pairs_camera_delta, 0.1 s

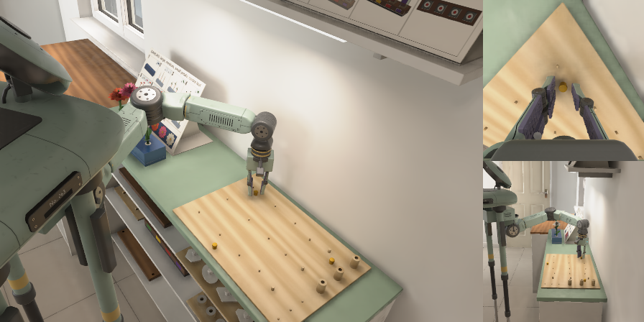R 51 93 1303, -7 80 59, 100 8 0, 28. Base. Camera 878, 7 -80 -59

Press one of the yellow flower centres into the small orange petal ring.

position x=+0 y=+0 z=+0 grip=-20 | base forward=+0 left=+0 turn_left=+0.0
